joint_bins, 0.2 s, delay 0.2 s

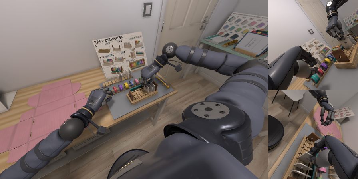R joints 51 90 -50 117 121 -66 -62, 391 -327 117, 7 1 -100, 17 99 2, 0, tips 15 40 124, 24 52 125, 7 53 125, -10 42 56, -22 42 51. L joints 45 30 -70 127 3 -38 50, 436 -105 119, 40 -59 -70, -41 57 -71, 5, tips 15 -36 125, 21 -57 125, 4 -57 126, -13 -58 122, -28 -59 109. Torso joints 605. Base. Head -34 49. Camera 115 -45 514, 55 -37 -75, -57 -83 0

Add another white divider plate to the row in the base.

126 131 126 131 128 134 125 0 128 128 128 128 128 128 128 128 128 128 128 128 128 128 128 128 128 128 128 128 128 128 13 128 128 128 128 128 128 128 128 128 128 128 128 128 128 128 128 128 128 128 128 128
